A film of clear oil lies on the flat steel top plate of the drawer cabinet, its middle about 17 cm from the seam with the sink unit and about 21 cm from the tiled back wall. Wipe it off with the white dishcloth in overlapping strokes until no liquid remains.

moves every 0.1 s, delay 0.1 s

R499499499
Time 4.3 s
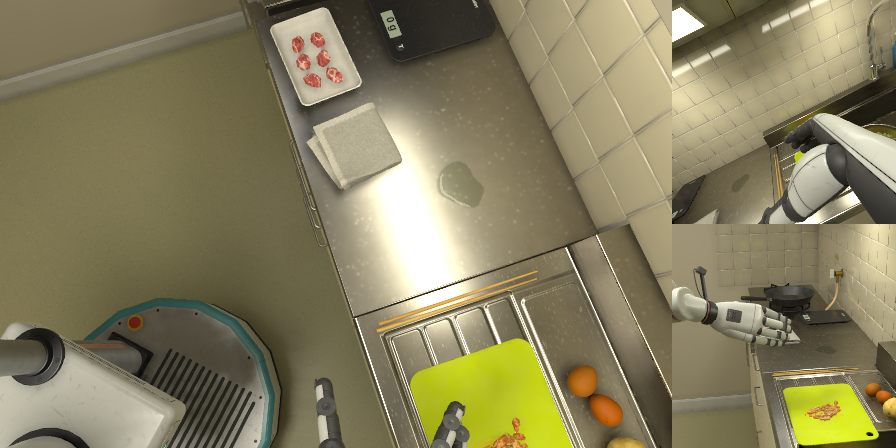C577 R513661230518550585598499480136t521485675i530648677m506649678r482650673l460647646e388571195

R501500504499500501500t500506501i500494501m500494500r500494500l500496502
R504502510498500502500t500511501i500489501m500488500r500488500l500492504
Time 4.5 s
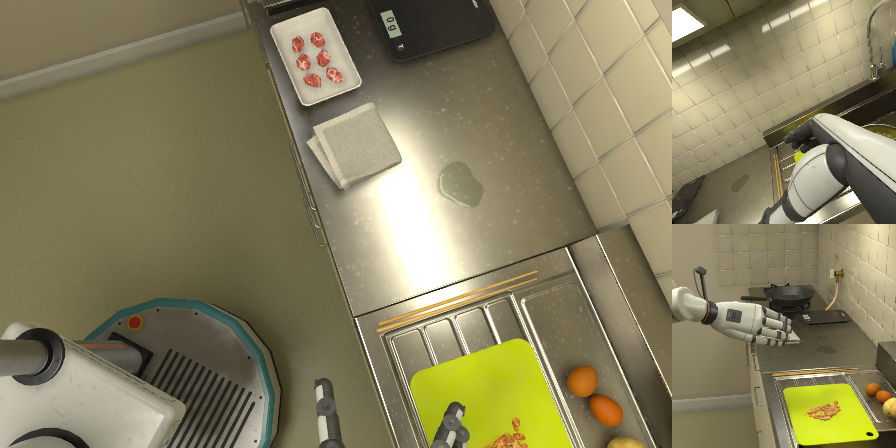C577 R513661230518550585598499480136t521485675i530648677m506649678r482649673l460647646e388571195

R510505522496500503500t500512501i500488500m500488500r500488500
R515507534493501504500t500512500i500489500m500488500r500488500
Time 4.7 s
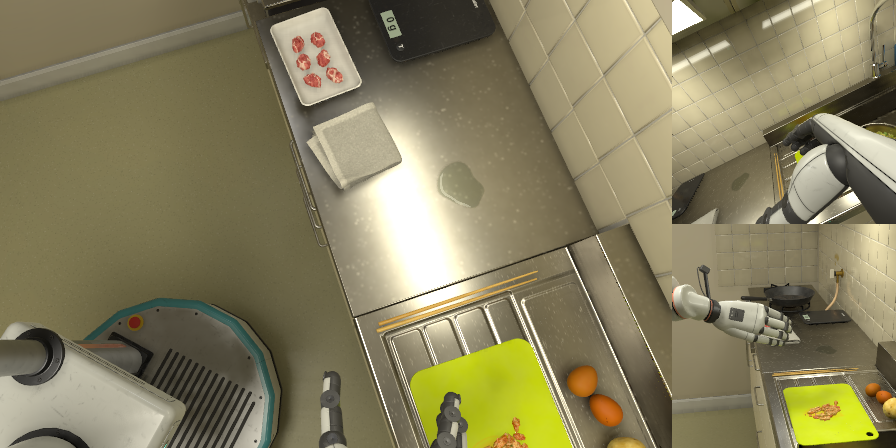C577 R515662233517552584598501480124t521494677i530639678m506640678r482640673l460641649e388571195

R517507543492502505500t500512500i500488500m500488500r500488500l501497502
R516506547492503505500t500512500i500488500m500488500r500488500l501496502
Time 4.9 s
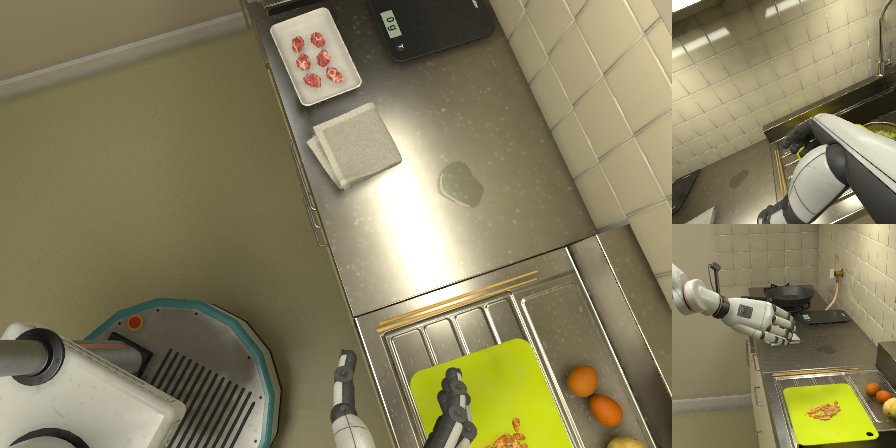C577 R518664241515557581598503480109t521501677i530631678m506632678r482633673l460639650e390571195

R514505549492504503500t500512500i500489500m500488500r500488500l500496502
R512503550492504501500t500504500i500499500m500499500r500494500l500493503
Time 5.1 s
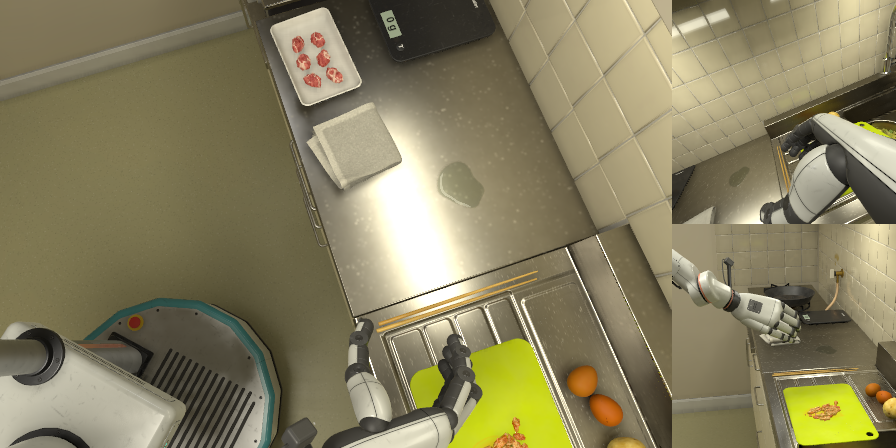C577 R522666252514563577597506478093t521509677i530623678m506624678r482624673l461636651e393571196

R508502551493505500500t500514500i500494500m500497500r500495500l500489503
R505500551494505500500t500502500i500496500m500496500l500499500
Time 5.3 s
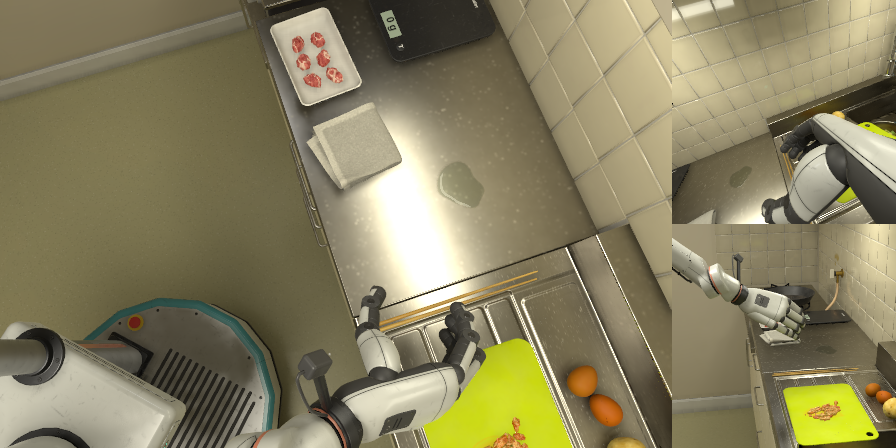C577 R525668263515567573597506475087t521513677i530621678m506622678r482620673l461632653e396571198

R501500552494505499500t500501500l500499500
R499499552495505498500t500505500i500496500m500498500l500495501
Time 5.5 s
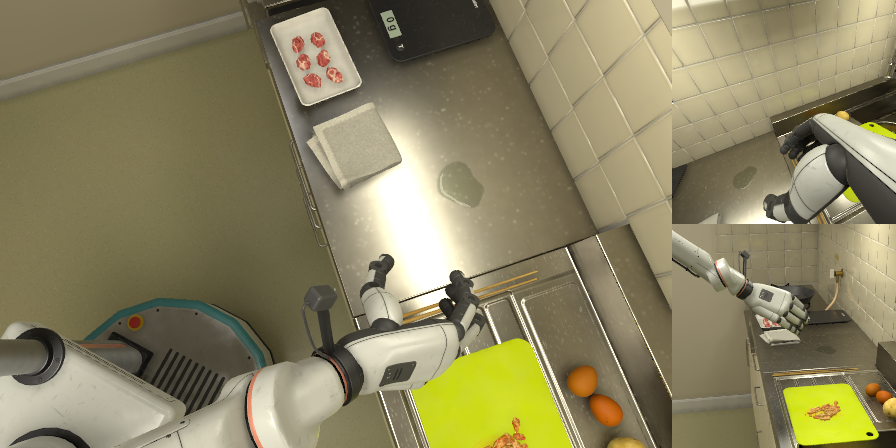C577 R526669274518571569595505471078t521518677i530617678m506619678r482618673l461630654e399572201

R495500552496505497500t500499500i501500500m500499500l500493501
R492501552496505496500i500501500l500495501
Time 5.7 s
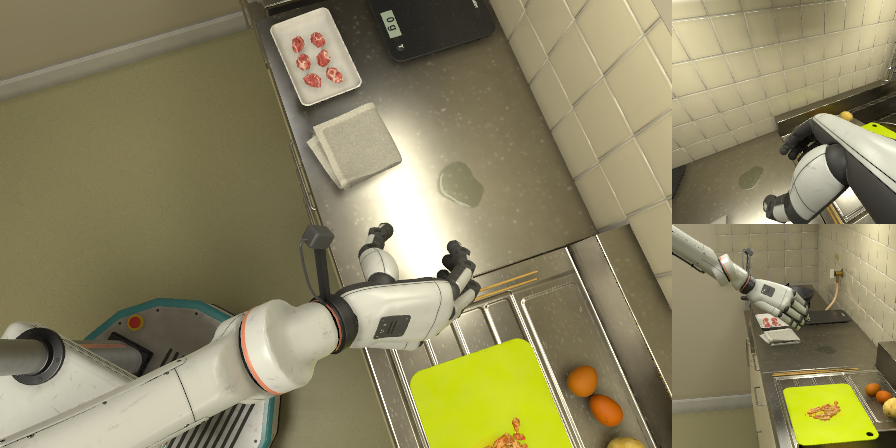C577 R526669285521573565594502467074t521520677i530615678m506618678r482618673l461625655e401573205

R488505551497505496500l500497500
R485508549497504496500
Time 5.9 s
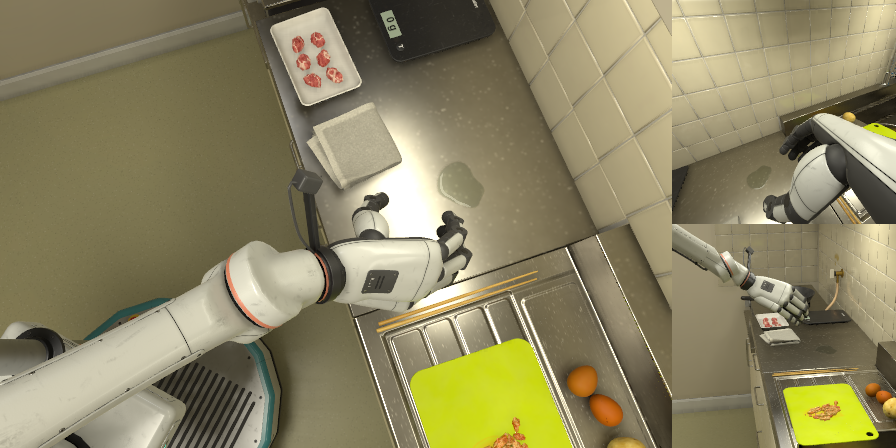C577 R524670296526575561593498463078t521517677i530616678m506617678r482618673l461622655e404574209

R481512548497503496500
R478515545497503496500
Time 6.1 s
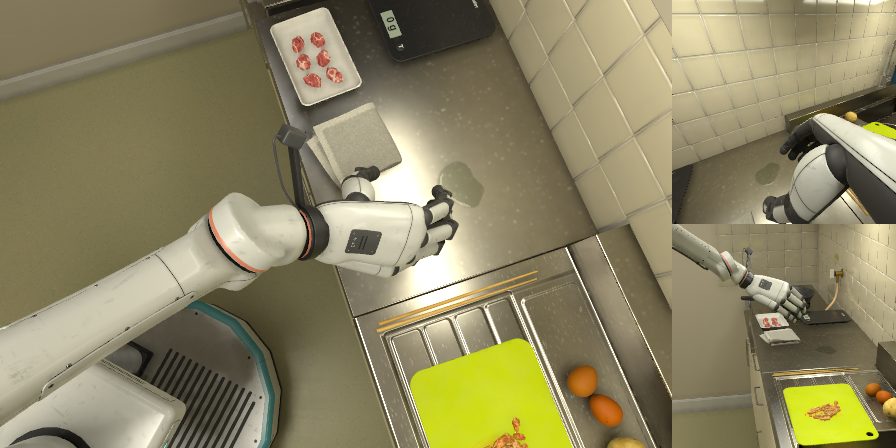C577 R521673307530575558592494460079t521516677i530616678m506617678r482618673l461620655e406575215

R476519542496503496500
R474522540496502496500
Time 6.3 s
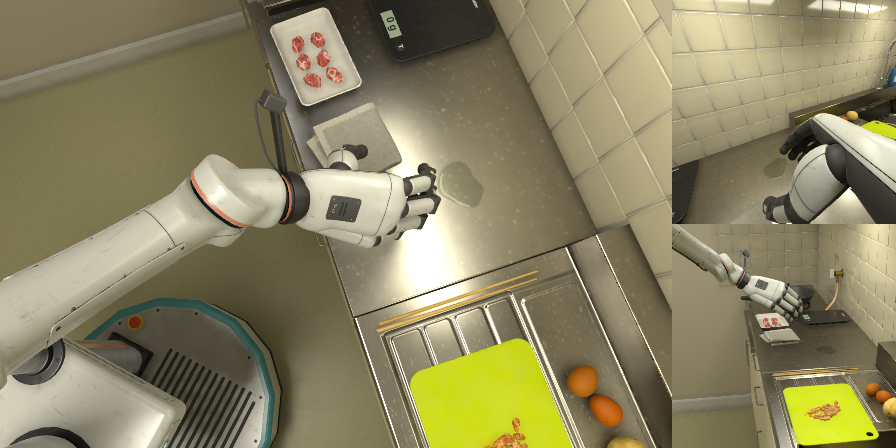C577 R516677316534576555590491458079t521516677i530616678m506617678r482618673l461620655e407577222

R473523537496501495500
R472524533496500495500
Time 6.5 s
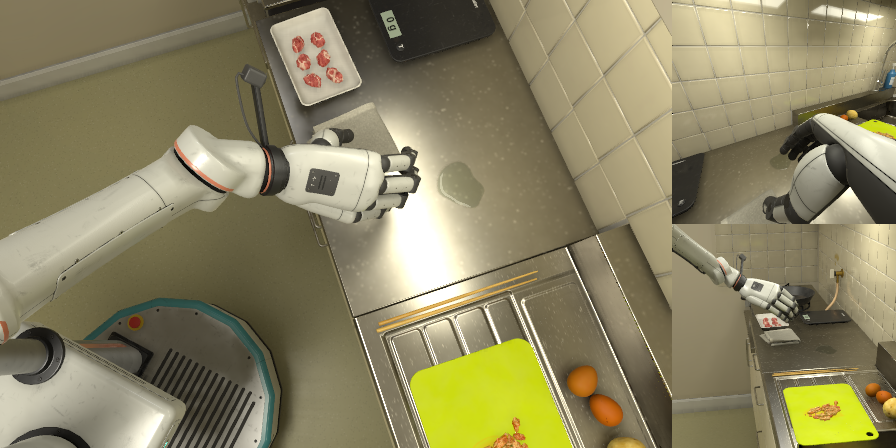C577 R511682325537577552589486457079t521516677i530617678m506617678r482618673l461620655e408580229

R476520525497500496500
R483514516499500497500
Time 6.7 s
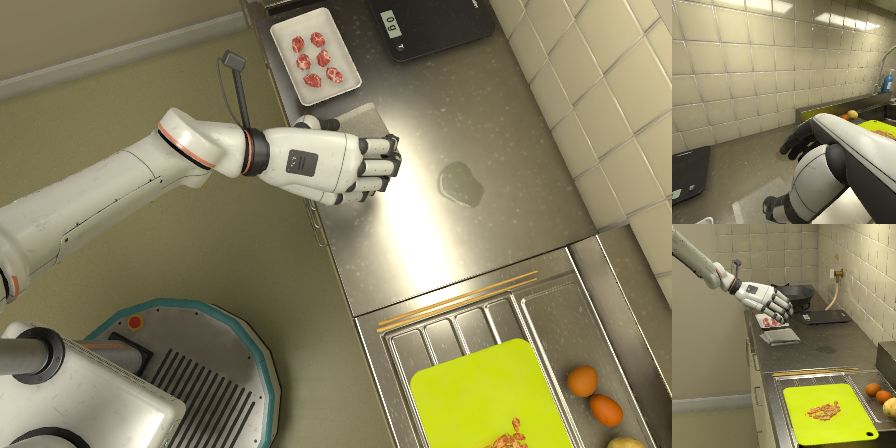C577 R505687332541577549588481457079t521516677i530616678m506617678r482618673l461620655e408584236

R492507507
R497502502500499500500
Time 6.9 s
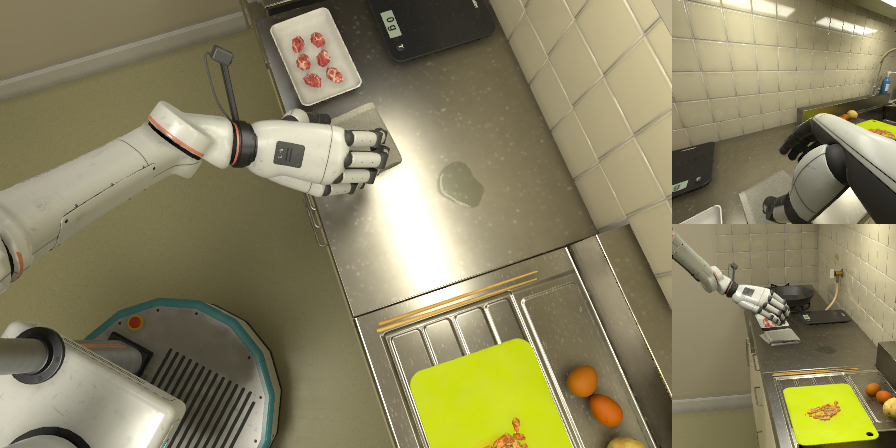C577 R502690335543577548588479457079t521516677i530616678m506617678r482618673l461620655e408586241

hold
hold
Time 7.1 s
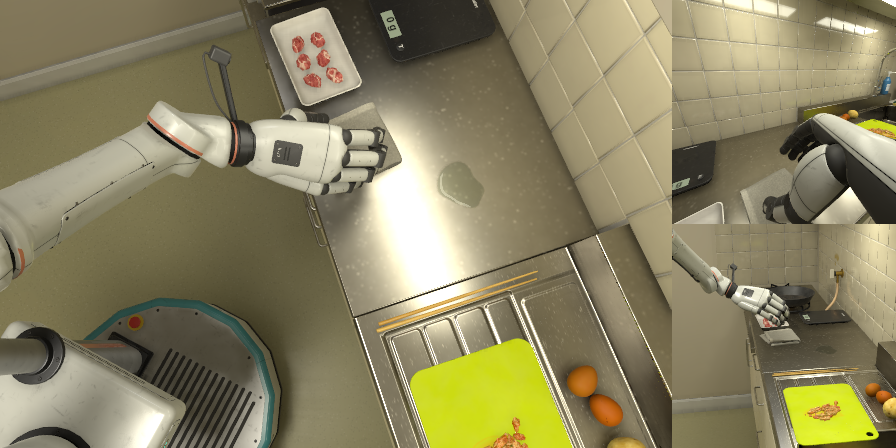C577 R502690335542577548588479457079t521516677i530616678m506617678r482618673l461620655e408587242

hold
hold
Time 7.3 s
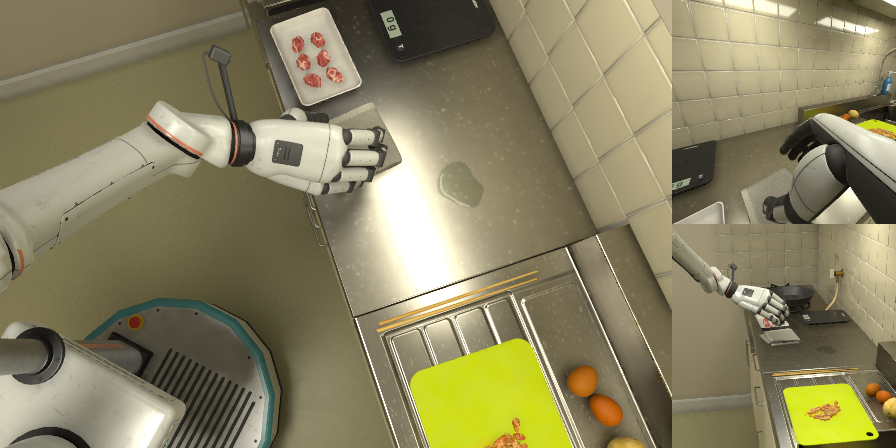C577 R502690335542577548588479457079t521516677i530616678m506617678r482618673l461620655e407587241

R500499498
R500499497
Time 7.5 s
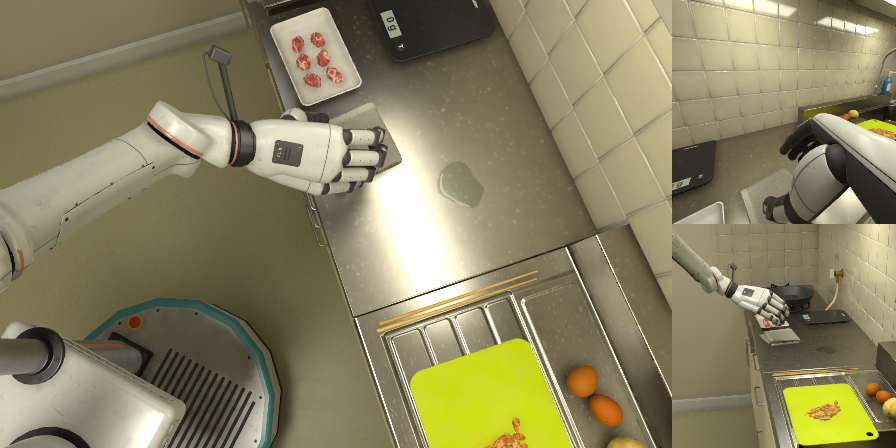C577 R502690335542577548588479457079t521516677i530616678m506617678r482618673l461620655e408586241

hold
hold
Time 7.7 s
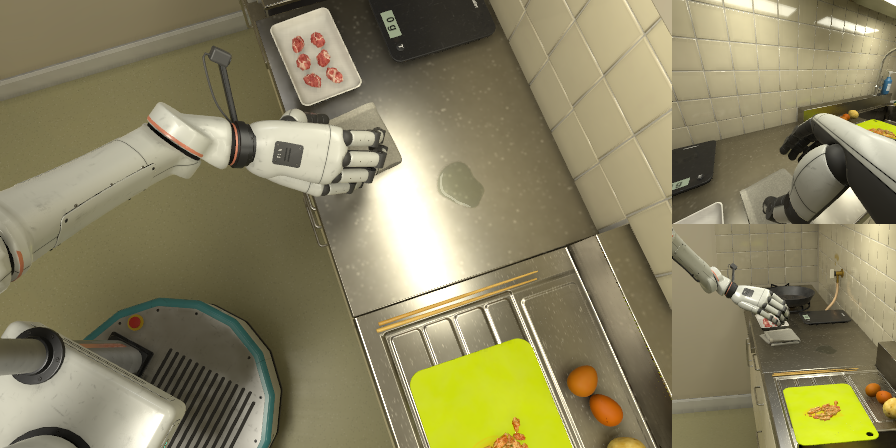C577 R502690335542577548588479457079t521516677i530616678m506617678r482618673l461620655e407586241

R500500500
R501506503
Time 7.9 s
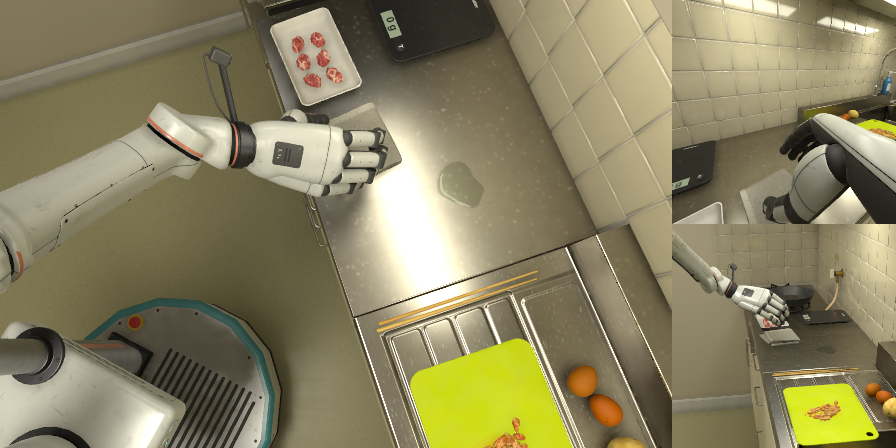C577 R502690335542577548588479457079t521516677i530616678m506617678r482618673l461620655e407586241

R503513507
R506522511
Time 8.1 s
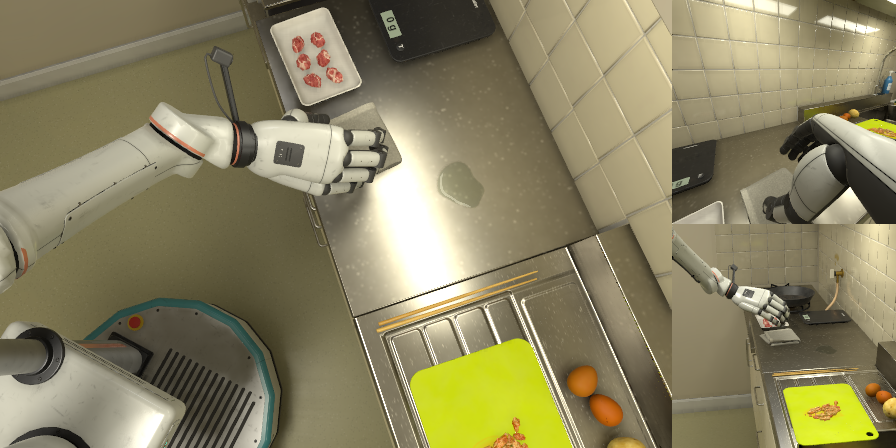C577 R502692336542577548588479457079t521516677i530616678m506617678r482618673l461620655e408587242

R508528514500499500500
R507529513
